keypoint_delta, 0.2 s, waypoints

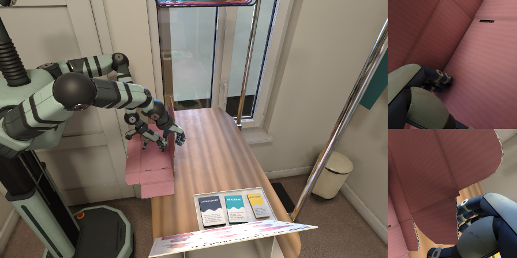R -85 613 711, -15 98 -11, 80 19 57, 44, tips 13 11 105, 17 66 105, 3 68 105, -11 68 102. L -199 783 861, -6 100 1, -100 -6 6, 81, tips 13 11 103, 18 -88 105, 4 -88 105, -11 -90 102. Base. Camera 1661, 1 60 80, 100 -1 0

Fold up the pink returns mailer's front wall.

R554506511486498509503501499t500500500i500501500m500500500r500500500 L502507502493497500492503500t500500500i500499500m500497501 B500500500
